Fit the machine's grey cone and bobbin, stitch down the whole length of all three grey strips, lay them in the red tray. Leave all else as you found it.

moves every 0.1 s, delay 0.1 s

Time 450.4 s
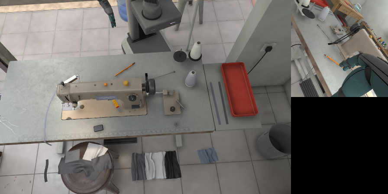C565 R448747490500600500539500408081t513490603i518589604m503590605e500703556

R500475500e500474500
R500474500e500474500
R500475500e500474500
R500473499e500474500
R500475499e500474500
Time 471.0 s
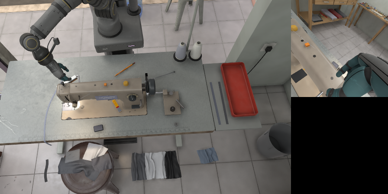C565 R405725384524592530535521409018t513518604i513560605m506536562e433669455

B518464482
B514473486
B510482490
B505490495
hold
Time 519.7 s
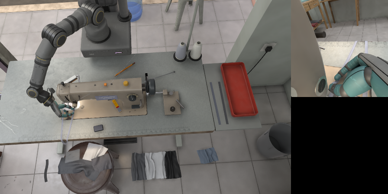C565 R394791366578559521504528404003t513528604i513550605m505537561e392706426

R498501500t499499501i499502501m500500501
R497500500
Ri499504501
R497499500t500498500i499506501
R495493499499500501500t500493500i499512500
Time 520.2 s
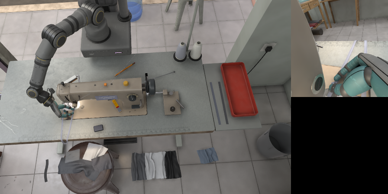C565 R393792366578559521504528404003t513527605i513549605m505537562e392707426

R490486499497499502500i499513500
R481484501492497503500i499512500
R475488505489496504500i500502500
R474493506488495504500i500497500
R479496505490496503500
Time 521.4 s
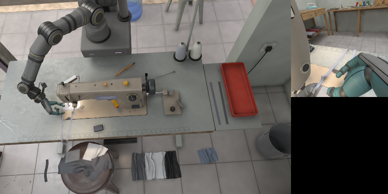C565 R382787368574566515509513401015t512520605i512559605m505537562e387706430

R517501475511505497500
R519502473512505496500t500506500i500495500
R520505480510504497500t500505500i500495500
R518508489506503498500t500505500i501495500
R513509497t500502499i500498499
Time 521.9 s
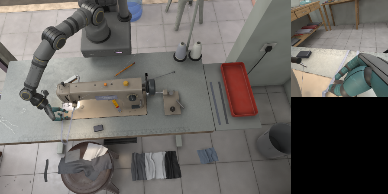C565 R389787359577560520504526404004t513528605i513552605m505537562e391711426

R508509500t501506498i501494498m500500499
R504508501t500501500i500499500m499500500
R502508500t500505499i500496499m500500499
Rt500504499i500496499m500500497
R500503500
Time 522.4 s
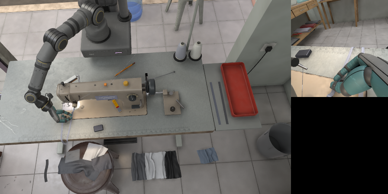C565 R392791359578559520503528404000t513533604i514548605m505537562e392712424

R499500502
R499500505t500496501i500503501m500500503
R498499506t500499500i500501500m500500503
R498500506t500503499i500498499m500499500
R499500504m500500497
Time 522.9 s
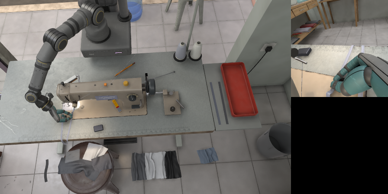C565 R392792360578560520503528404000t513533604i514546604m505537561e392711425

R500499503m500500497
R500496501m500500497
R498492500
R492487501499499500500t500498500i500502500m500500499
R486485504498499501500t500491501i499508501m500500502
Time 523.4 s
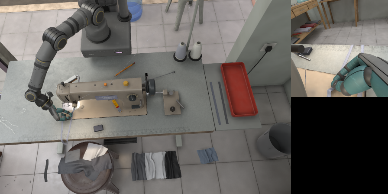C565 R392791361578560520503528404000t513535603i514545604m505537558e392710425

R481487511493497502500t500486501i499512501m500499503
R479492517489495504500i499511501m500499503e492491509
R482496518488495504500m500500502
R486499515490496504500m500500502
R492499509494498502500
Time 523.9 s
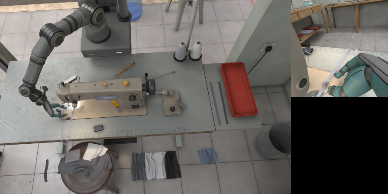C565 R384787365575564517507518402012t513522604i513557605m505536561e389707428

Rm500501501
hold
R500500500
hold
R501500499t500502500i500499500
R505501492504501499500t500504500i500497500
R511502484508503497500
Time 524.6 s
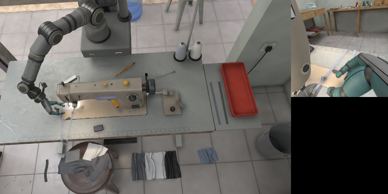C565 R382787368573566515508513401014t513521604i513558605m505537562e388706430

R517503476511504496500t500504500i500497500
R519503473512505496500t500503500i500496500
R520506481509504497500t500503500
R518508491506503498500t500503500i500496500
R513509498t499503500i500496500
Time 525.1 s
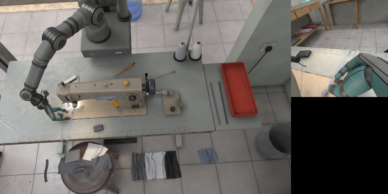C565 R389788359577560520504526404006t513526604i513553605m505537562e391711425

R507509500t499503500i500496500
R503509500t500501500
R501508500t501503499i501497499m500500499
R500505501t500501500i500499500m500500501
Rt500501500i500499500m500499500
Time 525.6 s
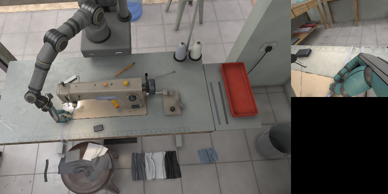C565 R392792359578559520503528404000t513530604i513548605m505537562e392712424

R499501503t500504499i500497499m500500498
R499501504i500497499m500500497
R499501506m500500497
R499500506m500500497
Rt500498501i499504502m500500503
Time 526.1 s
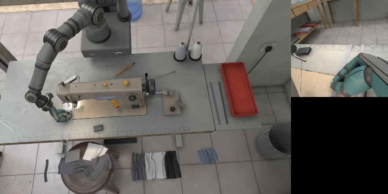C565 R392792360578559520503528404000t513533603i514544603m506537560e392712425

Rt500499500i500503501m500500503
Rt500503499i500499500m500500501
Rm500500497
Rm500500497
Rm500500497
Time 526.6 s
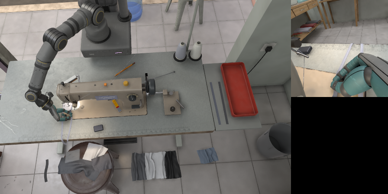C565 R392792361578559520503528404000t513534603i514543604m506537558e392711425

R500499500t500497501i499504501m500500502
R499495500t500496502i499506502m500500502
R499491501t500493501i499509501m500501503
R496488501498501499500t500493501i499509501m500500502
R493487503496501498500t500494500
R489491505491503495500
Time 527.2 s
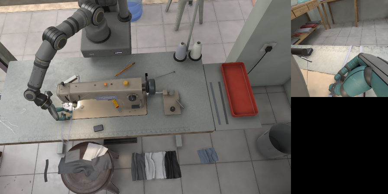C565 R391790361578559519503527404005t513527605i513552605m506537561e392709425

R485494507487504492500m500500501
R483498509483505490500
R482499510483505490500
R485500509485505492500
R489500506489504494500
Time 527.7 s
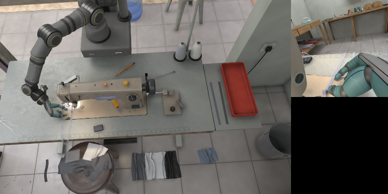C565 R385787364585552503499507400009t513524604i513554605m506537562e385711430

hold
R498500501
hold
hold
R509501501500497499500
R517503502500493498500
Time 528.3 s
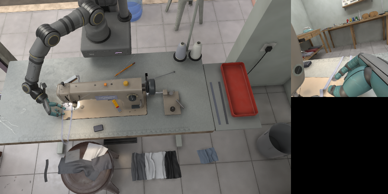C565 R383787365587549497496500400009t513524604i513554605m506537562e381713433

R522505502500491497500
R520506502500492497500
R514507501
R509508501
R505510501500499500500
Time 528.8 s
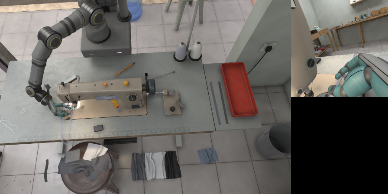C565 R390790366589545505506499400009t513524604i513554605m506537562e382716431

R503509501
hold
R501503500
hold
R500501500t500505500i501495500
Ri500495500
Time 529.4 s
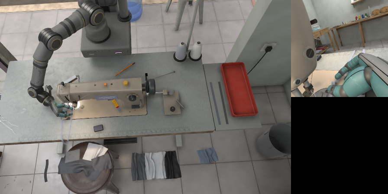C565 R391793367589545506507499400009t513524604i513554605m506537562e382718431

Rt499505500i500495500
Rt499501500
Rt499505498i501494498m500500499
Rt499506498i501493498m500500497
Rt499505499i501495499
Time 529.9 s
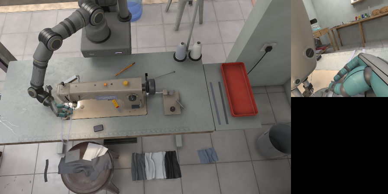C565 R391793367589546506507499400000t514529604i513548605m506537562e382718431

Rt499502500i500499500m500500497
Rm500500497
Rt499503499i500497499
Rm500500498
R500499500
hold
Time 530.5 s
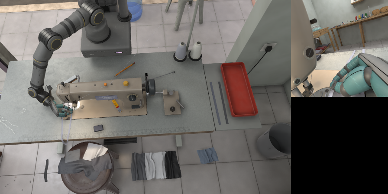C565 R391793367589546506507499400000t514532604i514545605m506537557e382718431

R500498500
Rm500500499
hold
R501498497502500500500t500504499
R502498494505501500500
R503498490509501501500i501496499
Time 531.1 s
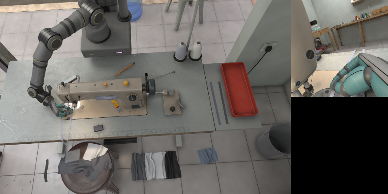C565 R391792366589545506507501400000t513532604i514546605m506537556e383717431

R503499488512501501500m500500499
R504499489513501503500
R505499492514501506500t500505499e517489489
R506498497513501509500e516482490
R506498499510500509500i500495498e516482492
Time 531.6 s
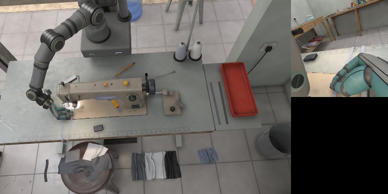C565 R393792362587548513505518402000t513532604i514545605m506537555e386716428

R503498500507500507500
hold
hold
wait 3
R500500502501502498500
R500501503502505497500
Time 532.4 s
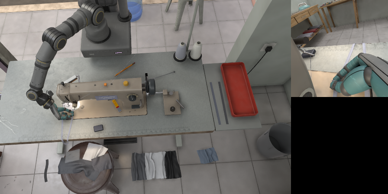C565 R394791363583553517503527404000t513532604i514546605m506537555e391711426

R500501504503509495500
R499501504503510494500
R499501506503509495500
R498501507503507496500
R499500508
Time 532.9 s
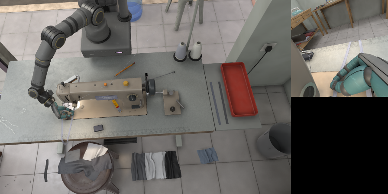C565 R394792364588546509494531405000t513533604i514546605m506537555e389709427

R499499508
R499499509t500503499i501496499
R499500508m500500501
R499500506
R500500503
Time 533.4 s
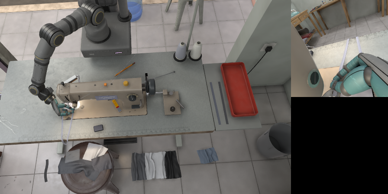C565 R393792368589545507492532406000t513532604i514545605m506537556e389707428

Rm500500501
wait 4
Rt500502499i500497499m500500501
Rt500499500i500501500m500500502
Rt500495500i499506500m499501503
Rt500494500i499507500m500501503
Rm500501503
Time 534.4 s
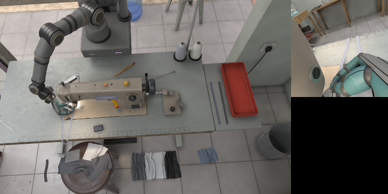C565 R393792368589545507492532406000t513531604i514547605m506537558e389707428

Rm500500503
Rm500500503
Rm500500504
R500500499m500500504
R500500498
R500500497
R500500496
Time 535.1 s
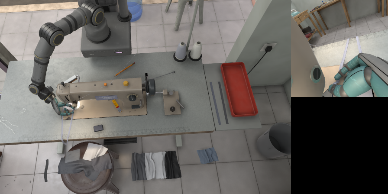C565 R393791368589545507492532405006t513526604i513552605m505536564e389707428

R500499496
hold
R499496498t500499500i500501500m500500499
R499492498
R496489499499499501500t500495500i500506500
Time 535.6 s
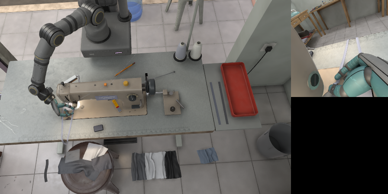C565 R393791367589545507492532406007t513525604i513553605m505537564e389707428

R494490500497497502500m500500498
R489493501494494505500
R485495501492491507500
R481496502490489509500
R480496502489488509500
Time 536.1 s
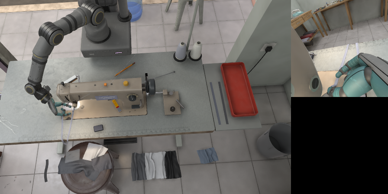C565 R390788367586550510496526404014t513521604i513558605m505537562e388706429

R482497502490489508500
R486498502492492506500
R492499501495495504500
R496499500
R499499500
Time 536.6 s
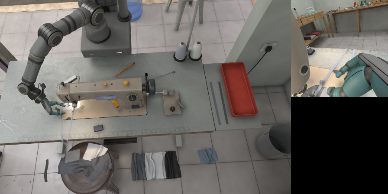C565 R383787368579560514508513401014t513521604i513558605m505537562e386709430

hold
hold
hold
R498498505499496500500
R495497511498491499500
R490495518496485497500
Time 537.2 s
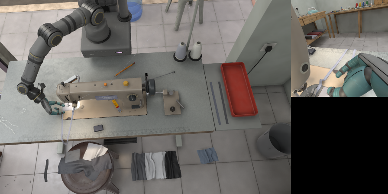C565 R382787369578561516510512401014t513521604i513558605m505537562e386709430

R488494524495482496500
R486492528494479495500
R486491531494480494500
R490491532495490491500
R494492531497502488500
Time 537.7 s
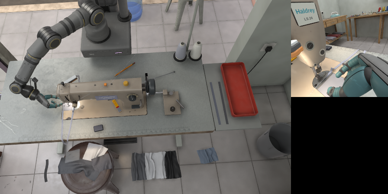C565 R377784380575558532537503407014t513521604i513558605m505537562e381717432

R499494527500512487500
R502495521501517487500
R504496518502520488500
R505497516502521488500e495480513
R504497517502521488500
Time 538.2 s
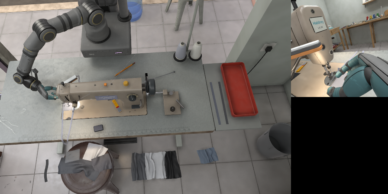C565 R377781390589543515518497402014t513521604i513558605m505537562e377711439

R504497516502520488500
R504497516502520488500
R505497516502520488500
R506497517503521488500
R507496517503521489500
